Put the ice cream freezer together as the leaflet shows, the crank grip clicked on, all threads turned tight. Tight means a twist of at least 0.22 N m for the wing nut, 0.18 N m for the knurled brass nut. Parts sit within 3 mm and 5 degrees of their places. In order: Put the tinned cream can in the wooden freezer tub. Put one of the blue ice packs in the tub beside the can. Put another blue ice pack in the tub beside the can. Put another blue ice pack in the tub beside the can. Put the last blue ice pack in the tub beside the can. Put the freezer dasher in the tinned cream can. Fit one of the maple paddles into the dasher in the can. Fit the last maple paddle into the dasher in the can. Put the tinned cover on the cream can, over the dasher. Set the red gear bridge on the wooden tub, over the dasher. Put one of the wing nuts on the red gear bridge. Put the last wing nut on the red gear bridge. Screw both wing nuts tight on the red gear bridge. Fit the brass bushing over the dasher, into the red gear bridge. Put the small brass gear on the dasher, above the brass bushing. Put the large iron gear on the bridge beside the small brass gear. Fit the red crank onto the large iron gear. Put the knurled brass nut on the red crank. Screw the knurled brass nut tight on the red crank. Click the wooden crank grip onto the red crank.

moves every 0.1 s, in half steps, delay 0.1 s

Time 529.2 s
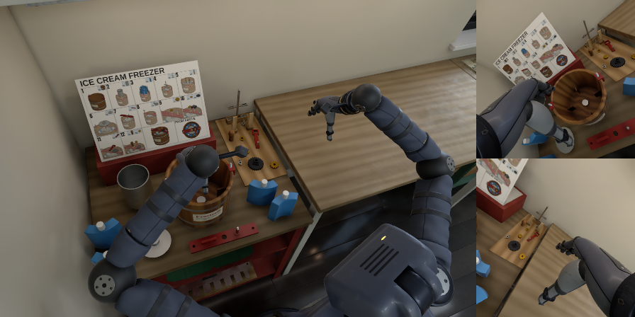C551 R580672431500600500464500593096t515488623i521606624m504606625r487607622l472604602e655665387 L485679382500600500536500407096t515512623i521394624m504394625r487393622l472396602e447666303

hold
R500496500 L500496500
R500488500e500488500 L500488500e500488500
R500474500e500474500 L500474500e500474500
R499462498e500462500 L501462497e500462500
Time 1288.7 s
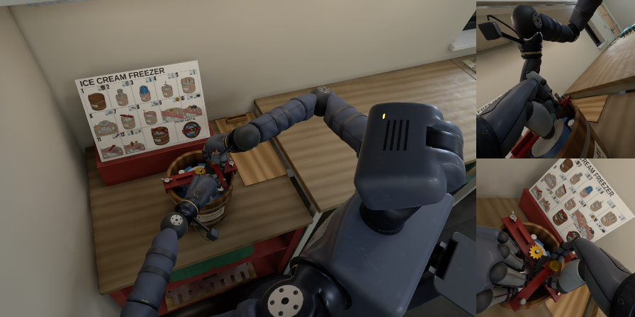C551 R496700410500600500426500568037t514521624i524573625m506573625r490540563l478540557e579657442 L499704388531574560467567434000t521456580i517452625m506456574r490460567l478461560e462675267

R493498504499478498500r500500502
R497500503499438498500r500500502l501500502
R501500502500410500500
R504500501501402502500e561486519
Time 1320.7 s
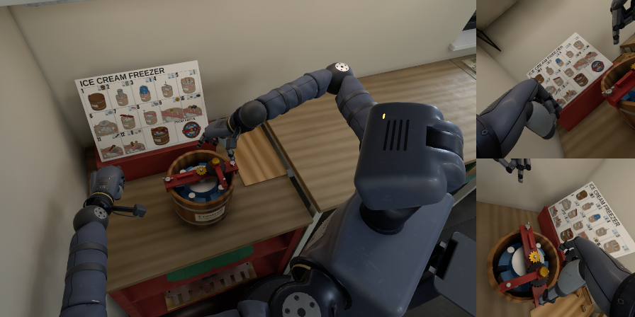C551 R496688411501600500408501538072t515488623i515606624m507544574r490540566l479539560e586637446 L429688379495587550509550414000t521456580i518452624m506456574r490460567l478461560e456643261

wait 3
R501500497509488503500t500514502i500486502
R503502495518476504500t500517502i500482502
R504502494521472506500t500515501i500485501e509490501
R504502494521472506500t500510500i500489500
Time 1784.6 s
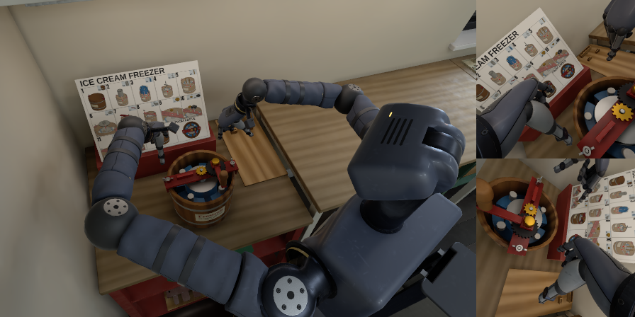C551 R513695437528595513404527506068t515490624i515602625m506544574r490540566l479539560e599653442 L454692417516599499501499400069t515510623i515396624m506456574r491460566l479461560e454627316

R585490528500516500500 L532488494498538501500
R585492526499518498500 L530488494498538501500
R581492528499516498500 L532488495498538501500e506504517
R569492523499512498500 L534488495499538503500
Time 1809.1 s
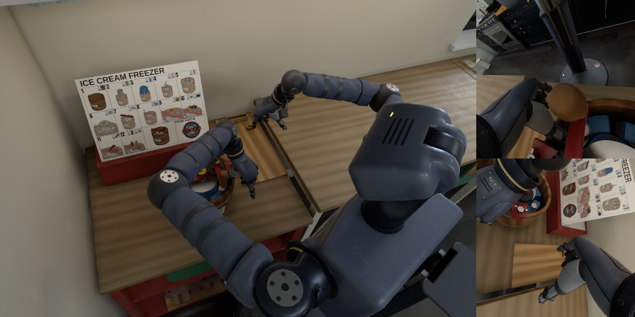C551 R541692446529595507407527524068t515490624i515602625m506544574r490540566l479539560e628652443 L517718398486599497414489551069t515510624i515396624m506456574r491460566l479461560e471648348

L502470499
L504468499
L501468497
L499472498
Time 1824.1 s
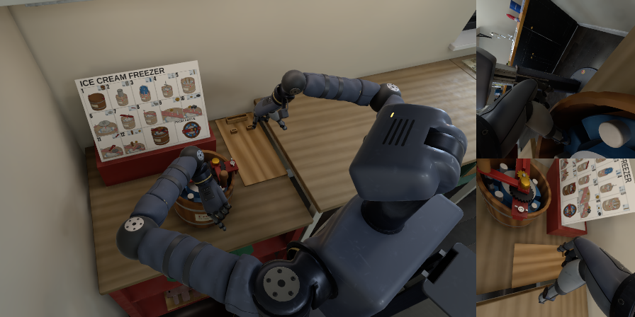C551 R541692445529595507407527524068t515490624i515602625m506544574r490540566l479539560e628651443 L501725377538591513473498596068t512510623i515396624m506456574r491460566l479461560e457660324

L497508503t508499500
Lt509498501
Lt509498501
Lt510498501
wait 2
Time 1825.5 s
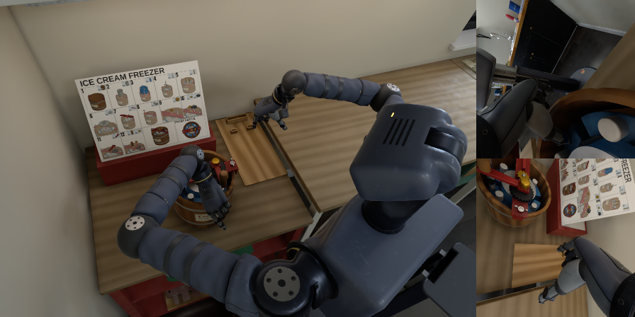C551 R541692446529595507407527524068t515490624i515602625m506544574r490540566l479539560e628651443 L501725377538591513473497596067t514508623i515396624m506456574r491460566l479461560e457660324

hold
Lt508499500
hold
Lt508499501
Lt508499501
hold
Lt508498500
hold
Lt507498500
hold
Lt507499501
hold
Lt507499501
hold
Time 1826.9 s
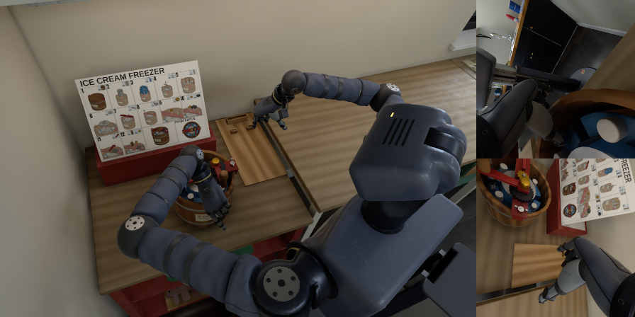C551 R541692445529595507407527524068t515490624i515602625m506544574r490540566l479539560e628651443 L501725377538591513473497596067t513509623i515396624m506456574r491460566l479461560e457660324

hold
Lt507498500
hold
L498508501496498499500
Lt506499501
L500510500498496501500t506499501
L502510499500494500500
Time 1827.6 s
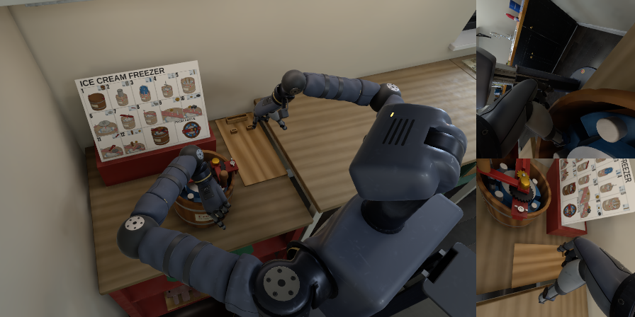C551 R541692446529595507407527524068t515490624i515602625m506544574r490540566l479539560e628651443 L501725377538591513473497596066t512508622i515396624m506456574r491460566l479461560e457660324

L503510501500494500500
L501510502500496500500
L501510502500496500500
L501510502499496503500
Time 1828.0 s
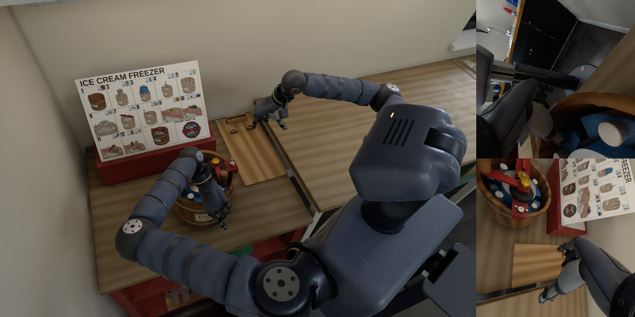C551 R541692445529595507407527524068t515490624i515602625m506544574r490540566l479539560e628651443 L501726378537591517470494595066t512507623i515396624m506456574r491460566l479461560e457661323

L501510502499496503500
L501510502500496500500
L501510502500496500500
L501510502500494500500
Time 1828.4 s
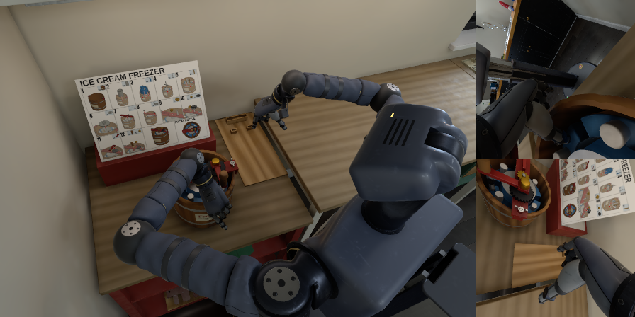C551 R541692445529595507407527524068t515490624i515602625m506544574r490540566l479539560e628651443 L501726378535591521467491594065t513507623i515396624m506456574r491460566l479461560e456661321

L501510502500494500500t506500500
L501510502500496500500
L501510502498496501500
L499510503
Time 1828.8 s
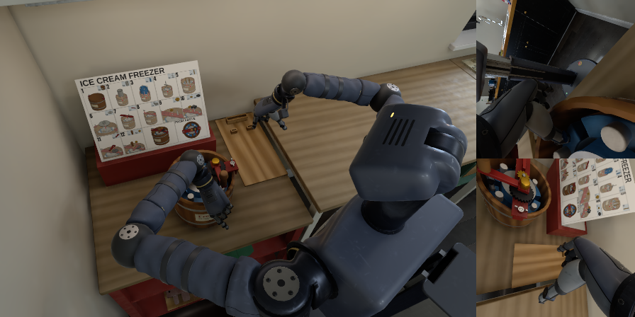C551 R541692445529595507407527524068t515490624i515602625m506544574r490540566l479539560e628651443 L502727378534591525464488593065t513506623i515396624m506456574r491460566l479461560e455661320

L499508503497498499500
hold
hold
L498508501496500499500
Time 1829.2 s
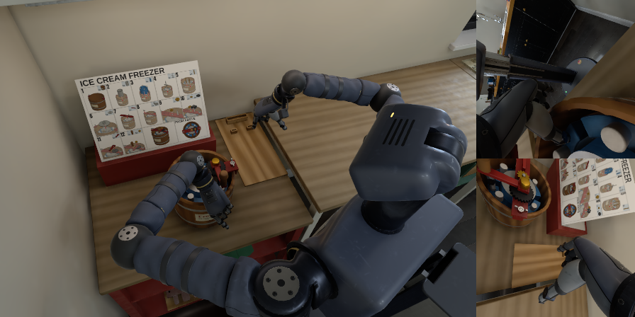C551 R541692446529595507407527524068t515490624i515602625m506544574r490540566l479539560e628651443 L502727379534591526463487592065t513507623i515396624m506456574r491460566l479461560e455661319

L500508500
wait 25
L500506500
hold
hold
L500504500
hold
hold
L498502501
hold
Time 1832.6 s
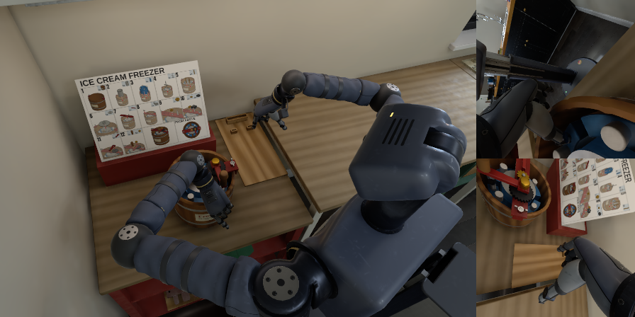C551 R541692446529595507407527524068t515490624i515602625m506544574r490540566l479539560e628651443 L502727379533591526463488592066t514507623i515396624m506456574r491460566l479461560e455661319

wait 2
L499502498
L499500498
L499498498
L499496496
L501492496e497488499
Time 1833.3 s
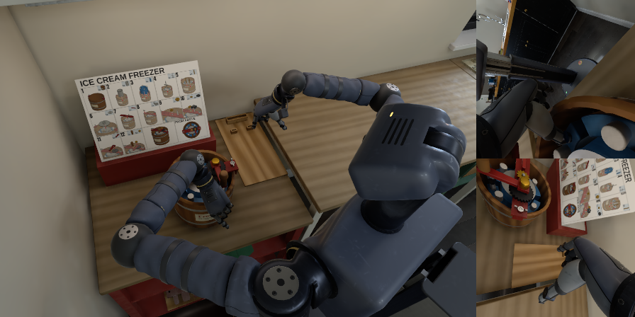C551 R541692446529595507407527524068t515490624i515602625m506544574r490540566l479539560e628651443 L502726379534591525463488592066t516507623i515396624m506456574r491460566l479461560e455661320

L504488492
L503482491t498503501
L499476492493508498500t497504500
L496470495486514496500t497503500
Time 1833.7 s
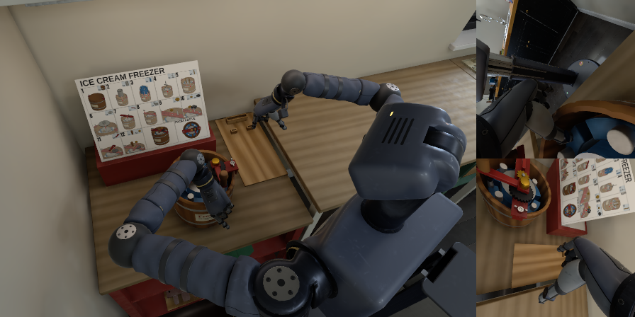C551 R541692446529595507407527524068t515490624i515602625m506544574r490540566l479539560e628651443 L502724377534591524463489592066t518508623i515396624m506456574r491460566l479461560e455659318

L496468499485514494500
L496468501488510496500
L496468499495506497500
L495466497
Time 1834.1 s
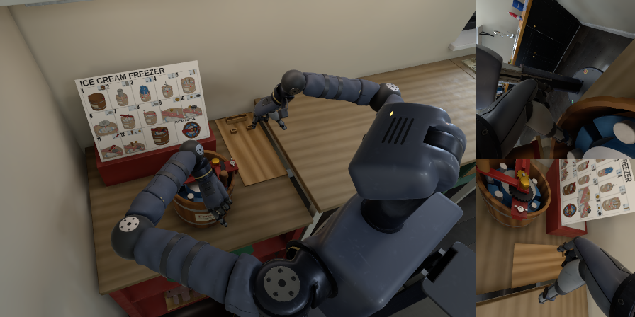C551 R541692446529595507407527524068t515490624i515602625m506544574r490540566l479539560e628651443 L501716376538592512472499596069t515511623i515396624m506456574r491460566l479461560e456656323

L494466496
L494470496
L496484499e498486501
L498494501
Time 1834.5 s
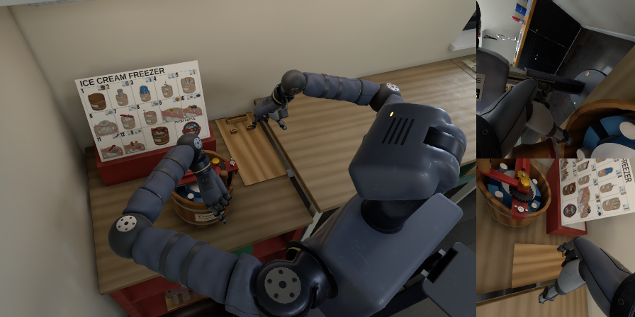C551 R541692446529595507407527524068t515490624i515602625m506544574r490540566l479539560e628651443 L500710375539591512472499596069t515511623i515396624m506456574r491460566l479461560e455654322

hold
hold
hold
hold
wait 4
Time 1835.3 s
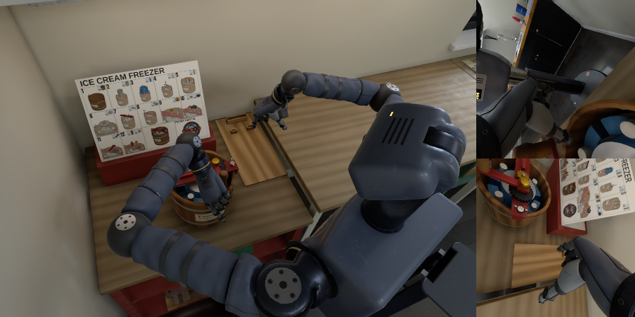C551 R541692446529595507407527524068t515490624i515602625m506544574r490540566l479539560e628651443 L500709375539591512472499596069t515511623i515396624m506456574r491460566l479461560e455652322

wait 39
L506514500499498504500
L511530501501496508500
L509538501
L503538501
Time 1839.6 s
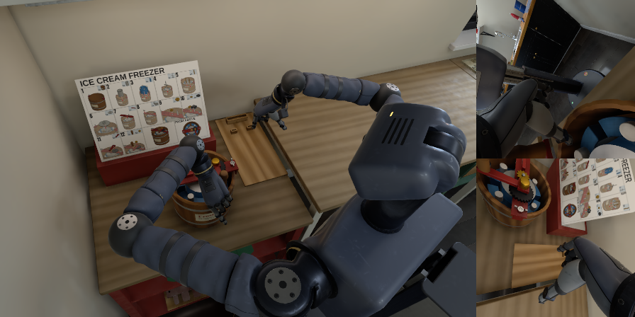C551 R541692446529595507407527524068t515490624i515602625m506544574r490540566l479539560e628651443 L501714376535593513471498596069t515511623i515396624m506456574r491460566l479461560e456655323

L500536500
L499534498
L499528498
L500520500e501502504
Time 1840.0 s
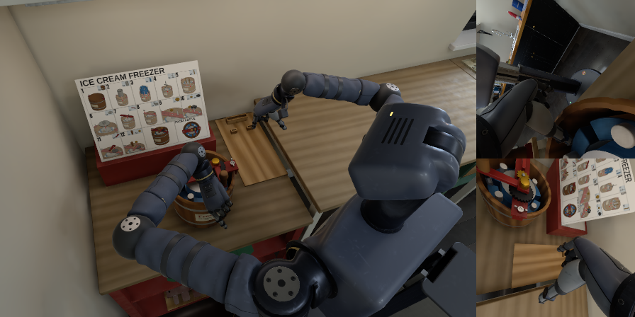C551 R541692446529595507407527524068t515490624i515602625m506544574r490540566l479539560e628651443 L501722376535593513471498596069t515511623i515396624m506456574r491460566l479461560e456659323

L500514500
L500510500
L500508500
hold
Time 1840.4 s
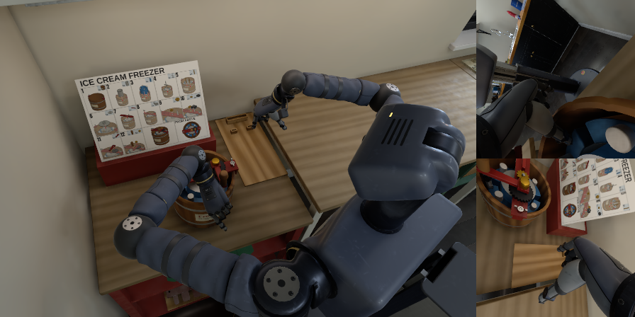C551 R541692446529595507407527524068t515490624i515602625m506544574r490540566l479539560e628652443 L501724376535593513471498596069t515511623i515396624m506456574r491460566l479461560e457659323

hold
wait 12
L502502499
L502504499
L499506498
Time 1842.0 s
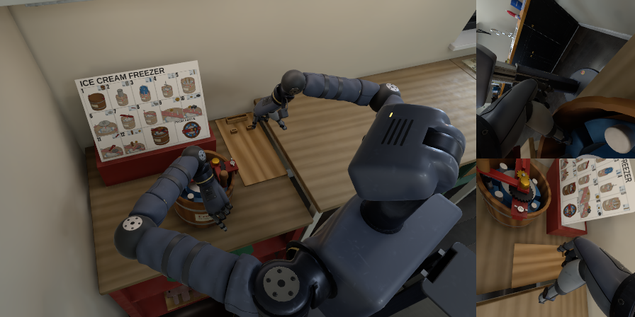C551 R541692446529595507407527524068t515490624i515602625m506544574r490540566l479539560e628652443 L502725376535593513471498596069t515511623i515396624m506456574r491460566l479461560e457659323

hold
L500506500
L500506500
hold
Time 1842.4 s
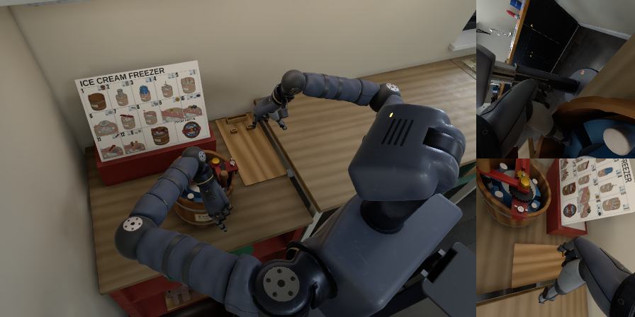C551 R541692446529595507407527524068t515490624i515602625m506544574r490540566l479539560e628652443 L501725376535593513471497596070t514511623i515396624m506456574r491460566l479461560e457659323

Lt502499500
L501504502
L499504503t503499501
L499504504
L497504505
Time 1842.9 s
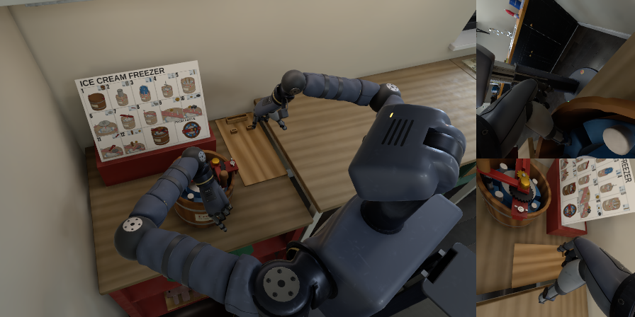C551 R541692446529595507407527524068t515490624i515602625m506544574r490540566l479539560e628652443 L501725376535593514471497596069t513511623i515396624m506456574r491460566l479461560e457659323

L497504505t504499500
L497504505
L497506505
L497506505t505501500
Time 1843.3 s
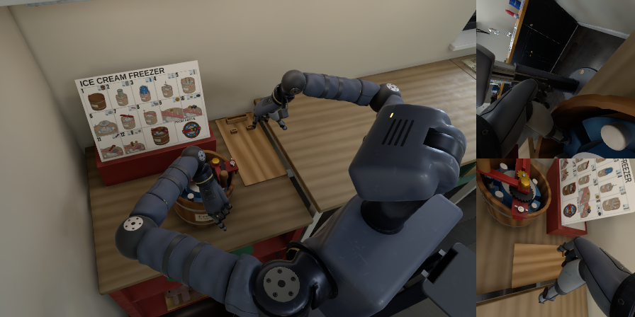C551 R541692446529595507407527524068t515490624i515602625m506544574r490540566l479539560e628652443 L501725377535593514471497596068t513509623i515396624m506456574r491460566l479461560e457659324

L497506505t505501500
Lt506500500
Lt506498500
L499506503t506497501
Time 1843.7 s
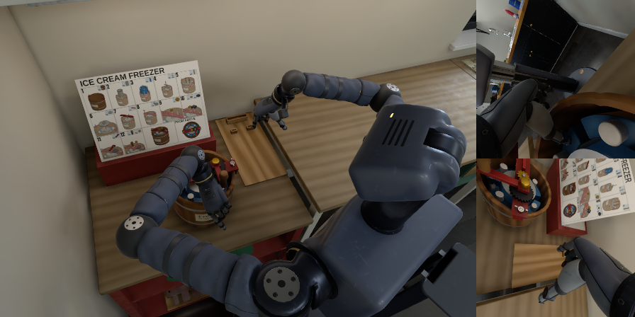C551 R541692446529595507407527524068t515490624i515602625m506544574r490540566l479539560e628652443 L501725377535593514471497596068t514510623i515396624m506456574r491460566l479461560e457660324

hold
Lt507498501
hold
hold
Lt508498500
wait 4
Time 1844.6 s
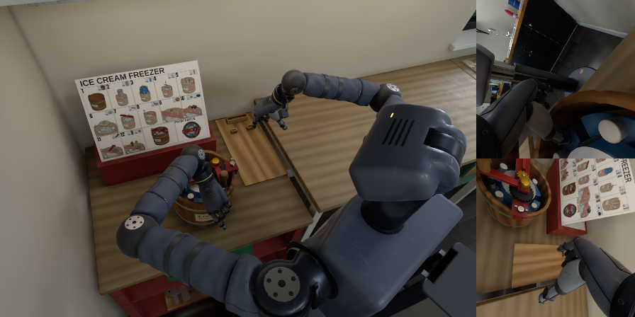C551 R541692446529595507407527524068t515490624i515602625m506544574r490540566l479539560e628652443 L501725378535593514471496596066t515508623i515396624m506456574r491460566l479461560e457659324

hold
Lt508499500
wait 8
Lt507499501
hold
hold
Lt506498500
hold
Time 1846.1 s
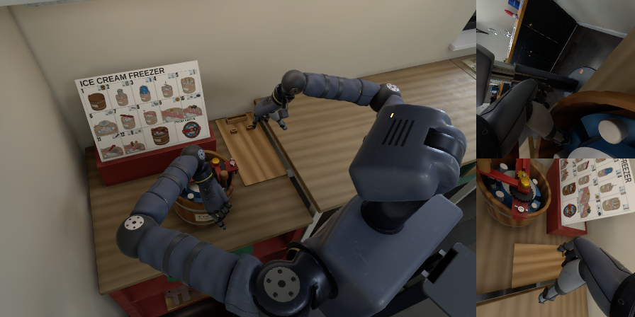C551 R541692445529595507407527524068t515490624i515602625m506544574r490540566l479539560e628652443 L501725377535593514471496596068t515509623i515396624m506456574r491460566l479461560e457659324

hold
Lt506498500
Lt505498500
L499506498
L499504498t505499501
Lt505498501
L499502498t504498501
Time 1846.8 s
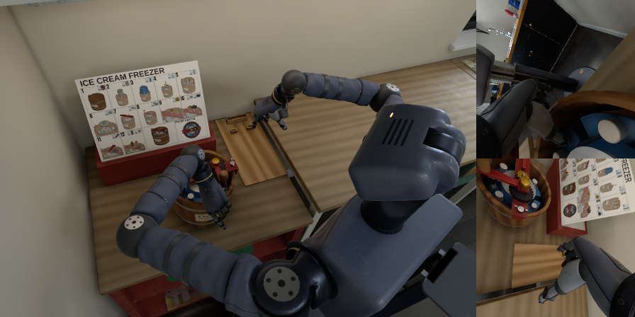C551 R541692446529595507407527524068t515490624i515602625m506544574r490540566l479539560e628652443 L501725378535593514471496596067t514509623i515396624m506456574r491460566l479461560e457659324

hold
L500500500
L499498498
L501496496
L503494495
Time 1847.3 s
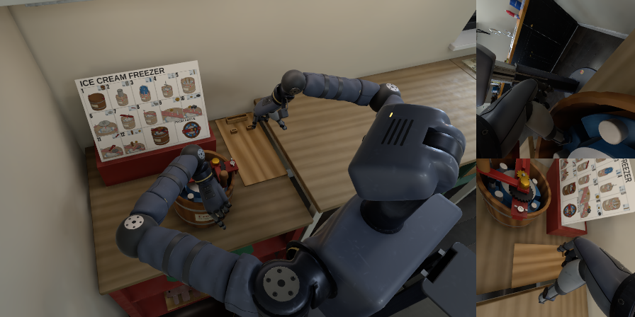C551 R541692446529595507407527524068t515490624i515602625m506544574r490540566l479539560e628652443 L500725377535593513471497596066t517508623i515396624m506456574r491460566l479461560e457659324

L503490495
L503482495t498503501
L503476495t497504500
L503470495
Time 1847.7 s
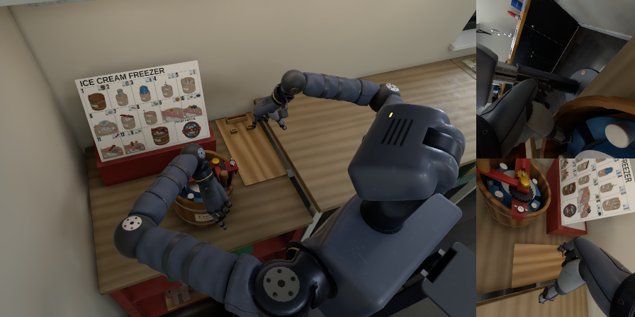C551 R541692446529595507407527524068t515490624i515602625m506544574r490540566l479539560e628652443 L501722376535593513471498596067t517509624i515396624m506456574r491460566l479461560e457658324

L503468497
L501466497e496476499
L497466499e496474499
L493466498e496484495
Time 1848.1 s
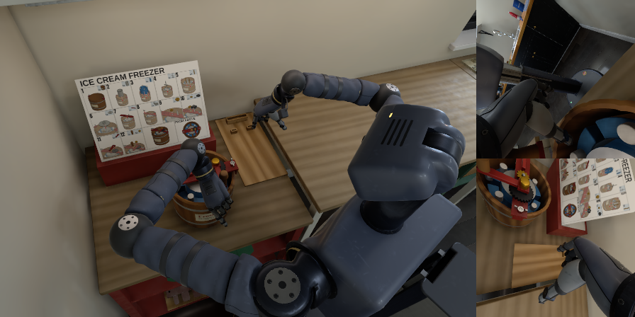C551 R541692446529595507407527524068t515490624i515602625m506544574r490540566l479539560e628652443 L501714375535593513471498596069t515511623i515396624m506456574r491460566l479461560e455653322

L493468498e496486495
L495478497e499492496
L497490499e499498498
hold
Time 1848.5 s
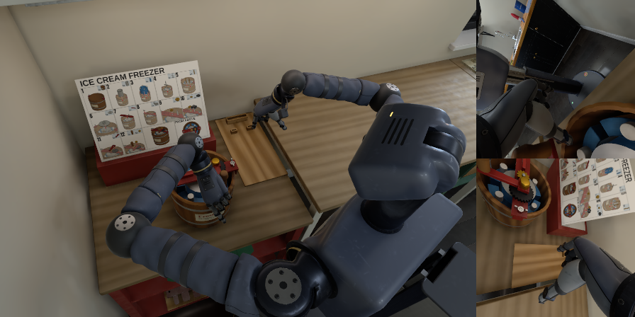C551 R541692446529595507407527524068t515490624i515602625m506544574r490540566l479539560e628651443 L500709375535593513471498596069t515511623i515396624m506456574r491460566l479461560e455652322

hold
hold
hold
hold
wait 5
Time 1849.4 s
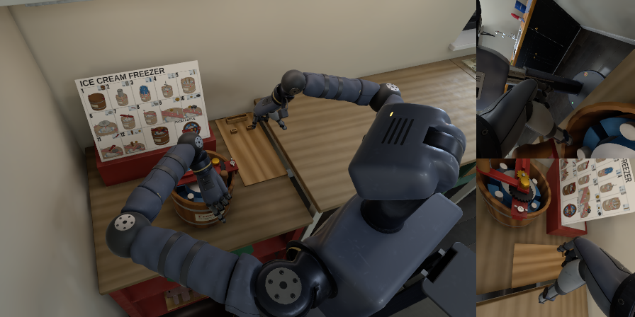C551 R541692446529595507407527524068t515490624i515602625m506544574r490540566l479539560e628651443 L500709375535593513471498596069t515511623i515396624m506456574r491460566l479461560e455652321

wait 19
L490482495
L478464491
L475448489501498508500
L480438490501498515500e492454490
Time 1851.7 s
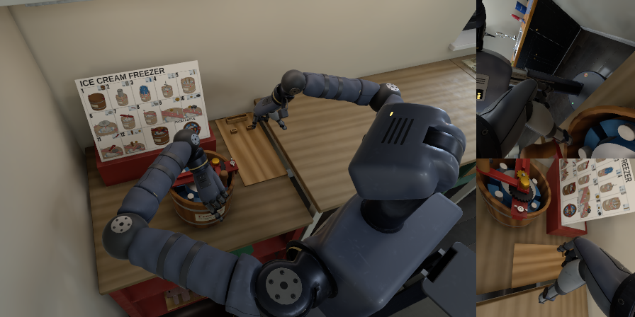C551 R541692446529595507407527524068t515490624i515602625m506544574r490540566l479539560e628651443 L496703374533593513470497595069t515511623i515396624m506456574r491460566l479461560e453648319

L485428492501496521500
L492426494500494525500
L504436505499488523500
L517452518498482520500
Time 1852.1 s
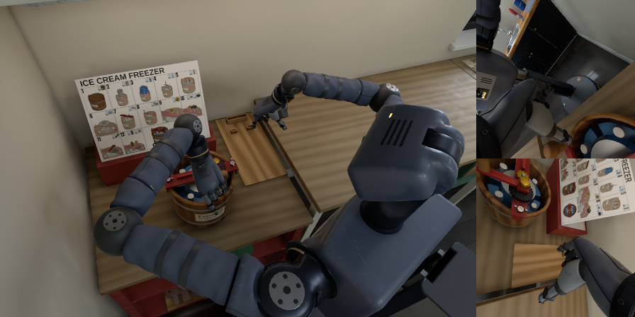C551 R541692446529595507407527524068t515490624i515602625m506544574r490540566l479539560e628652443 L494689373518597515467492594069t515511623i515396624m506456574r491460566l479461560e453640318

L532474533494474515500
L546490543493466511500e523480549
L555498549495462510500
L555500551495462510500
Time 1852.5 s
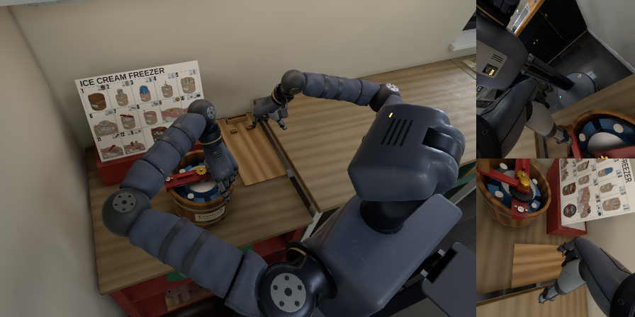C551 R541692446530595507407527524068t515490624i515602625m506544574r490540566l479539560e628652443 L501684380505599513449491586069t515511623i515396624m506456574r491460566l479461560e457634325

L555500549494462508500
L554500547494462508500e531490547
L549508545494464508500e528492539
L541518539496468508500e524500532
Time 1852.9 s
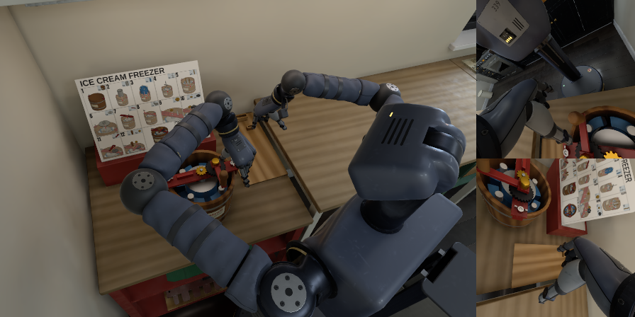C551 R541692446530595507407527524068t515490624i515602625m506544574r490540566l479539560e628651443 L512685390494599508428490568069t515511623i515396624m506456574r491460566l479461560e463632336

L528532526499480504500e517508524
L515544514501492502500
L506552506
L503556501
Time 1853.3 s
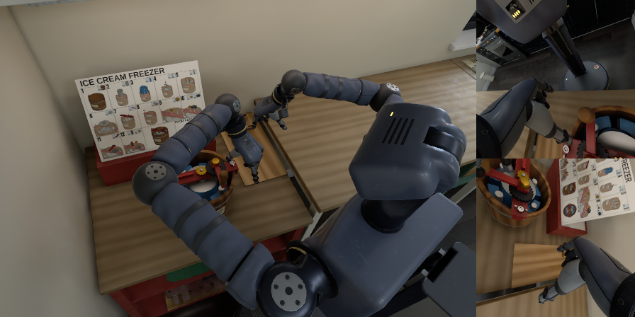C551 R541692446529595507407527524068t515490624i515602625m506544574r490540566l479539560e628651443 L518694396490599506420489559069t515511623i515396624m506456574r491460566l479461560e467636343

L500556500
L499554498e501522504
L499550498
L500542500
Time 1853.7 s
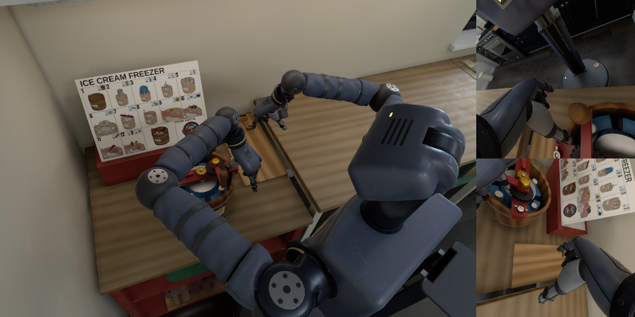C551 R541692446529595507407527524068t515490624i515602625m506544574r490540566l479539560e628652443 L518704396490599506420489559069t515511623i515396624m506456574r491460566l479461560e467640343

L500526500
hold
hold
hold
hold
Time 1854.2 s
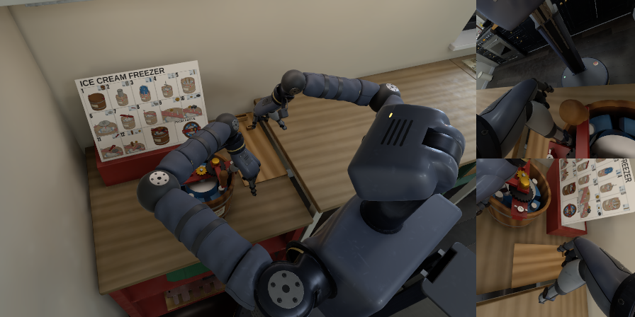C551 R541692446529595507407527524068t515490624i515602625m506544574r490540566l479539560e628652443 L518709396491599506420489559069t515511623i515396624m506456574r491460566l479461560e468643343

hold
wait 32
L502514499
L502528499
L500536500
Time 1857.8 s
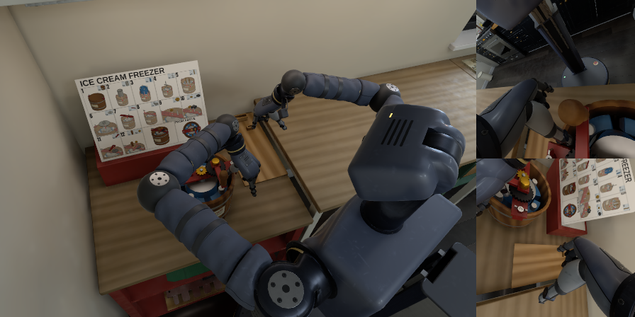C551 R541692446529595507407527524068t515490624i515602625m506544574r490540566l479539560e628652443 L518711396491599506420489559069t515511623i515396624m506456574r491460566l479461560e468644344

L499536503
L500536500
L499534498e503514501
L497532499e503510501
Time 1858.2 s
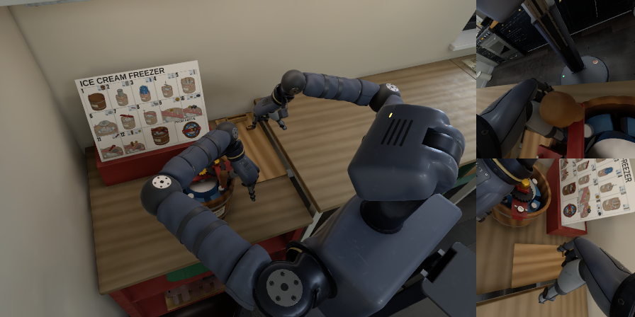C551 R541692446529595507407527524068t515490624i515602625m506544574r490540566l479539560e628652443 L518719396491599506420489559069t515511623i515396624m506456574r491460566l479461560e468649344

L497528499
L497524499
L497518499
L499514498
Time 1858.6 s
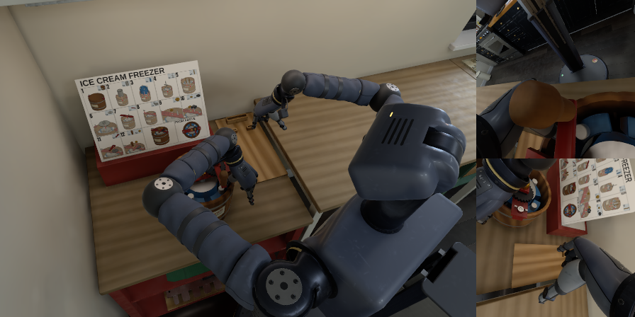C551 R541692446529595507407527524068t515490624i515602625m506544574r490540566l479539560e628651443 L517724396491599506420489559069t515511623i515396624m506456574r491460566l479461560e469651344

L500510500
hold
L502502499
Lt499498500
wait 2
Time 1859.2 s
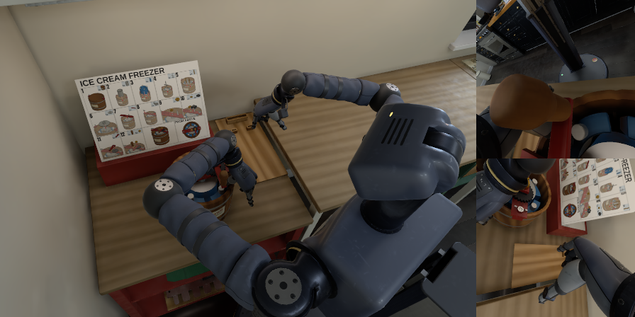C551 R541692446529595507407527524068t515490624i515602625m506544574r490540566l479539560e628651443 L517726395491599506420489559070t516511623i515396624m506456574r491460566l479461560e469653344

hold
hold
Lt499499500
Lt499498500
Lt499497500
Lt499497501
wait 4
Lt500498500
L502502499
L502504499
L502506499
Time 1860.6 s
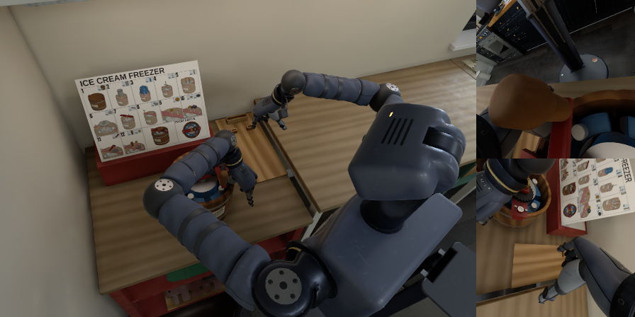C551 R541692446529595507407527524068t515490624i515602625m506544574r490540566l479539560e628651443 L517726396491599506420489559066t515508623i515396624m506456574r491460566l479461560e469653344

L502506499
L502508499
L502510499
hold
hold
